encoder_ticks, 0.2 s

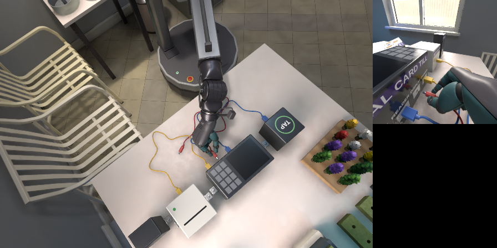R joints 24 89 244 -21 -45 77, 851 -382 47, 55 10 -83, 17 -99 0, 0, tips 17 40 123, 16 61 122, 7 33 70, -8 29 64, -17 31 56. Torso joints 570. Base. Camera 1014 -484 906, -34 8 -94, 49 87 -10
2320,3059,244,1806,1542,2926,0,17,40,123,16,61,122,7,33,70,-8,29,64,-17,31,56,570,0,0,2048

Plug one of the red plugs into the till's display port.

2319,3059,249,1819,1550,2904,0,16,54,117,18,50,119,7,32,70,-8,29,63,-16,31,57,570,0,0,2048
